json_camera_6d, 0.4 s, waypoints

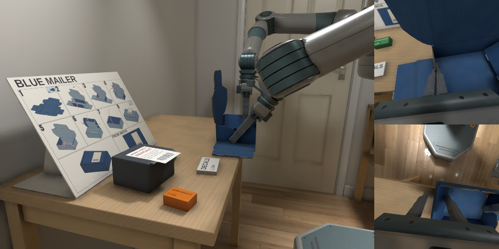R 259 -15 1125, -2 99 16, -25 15 -96, 58. L 173 53 938, -58 74 34, 27 -22 94, 2. Base. Camera 1055, 0 -97 -24
{"right": {"position": [0.259, -0.015, 1.125], "rotation": [0.969, 0.054, -0.242, -0.247, 0.148, -0.958], "gripper": 0.058}, "left": {"position": [0.173, 0.053, 0.938], "rotation": [-0.771, -0.632, 0.076, 0.272, -0.220, 0.937], "gripper": 0.002}, "base": [0.000, 0.000, 0.000]}

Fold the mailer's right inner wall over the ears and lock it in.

{"right": {"position": [0.257, -0.011, 1.129], "rotation": [0.967, 0.056, -0.247, -0.253, 0.174, -0.952], "gripper": 0.057}, "left": {"position": [0.174, 0.054, 0.938], "rotation": [-0.770, -0.632, 0.082, 0.281, -0.221, 0.934], "gripper": 0.000}, "base": [0.000, 0.000, 0.000]}
